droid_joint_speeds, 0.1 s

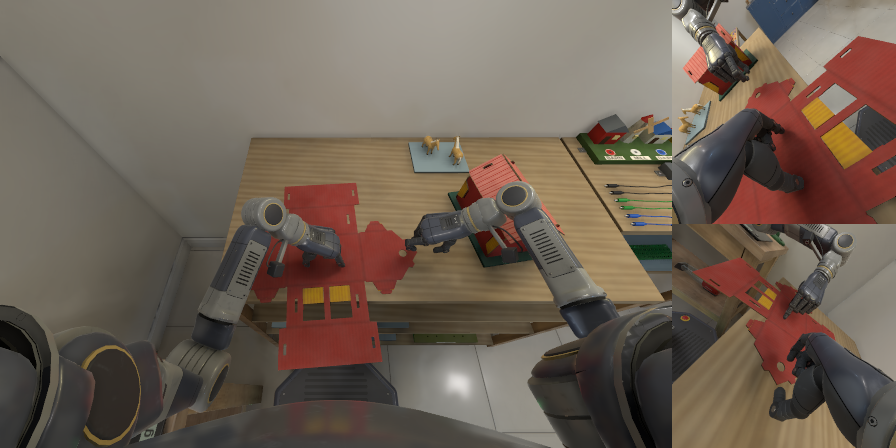R joints 73 45 -84 83 90 -84 -85, 405 -223 891, 0 14 -99, 0 99 14, 28, tips 16 17 107, 16 76 107, 6 43 74, -10 40 66, -21 39 60. L joints 21 13 -39 93 43 -89 -67, 382 27 867, 0 0 -100, 0 100 0, 52, tips 15 -1 125, 16 -92 128, 6 -43 74, -10 -40 65, -22 -39 59. Torso joints 663. Base. Head 0 58. Camera 102 -1 1509, 53 0 -85, 0 -100 0

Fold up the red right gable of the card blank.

[-0.07, 0.02, 0.03, -0.06, 0.02, 0.01, 0.00, 0.71, 0.000, 0.000, 0.000, 0.000, 0.000, 0.000, 0.000, 0.000, 0.000, 0.000, 0.000, 0.000, 0.000, 0.000, 0.000, -0.01, 0.02, 0.01, -0.13, 0.02, 0.07, -0.07, 1.00, 0.004, -0.083, -0.027, 0.006, 0.090, -0.022, 0.000, 0.000, 0.000, 0.000, 0.000, 0.000, 0.000, 0.000, 0.000, -0.002, 0.000, 0.000, 0.00, 0.00, 0.00]
